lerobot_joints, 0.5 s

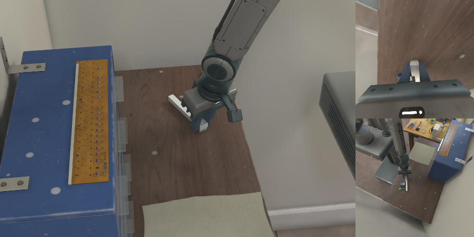R joints -101 50 -25 115 22 7 36, 204 473 22, 30 15 -94, -46 89 0, 21. Torso joints 572. Camera -790 608 850, 77 -6 -63, -10 -99 -2
{"j1.pos": -100.7, "j2.pos": 50.4, "j3.pos": -25.3, "j4.pos": 115.4, "j5.pos": 22.4, "j6.pos": 7.1, "j7.pos": 36.4, "grip.pos": 19, "t1.pos": 572.4}

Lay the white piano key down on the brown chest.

{"j1.pos": -102.6, "j2.pos": 51.9, "j3.pos": -26.3, "j4.pos": 113.3, "j5.pos": 22.9, "j6.pos": 8.4, "j7.pos": 37.5, "grip.pos": 0, "t1.pos": 572.4}
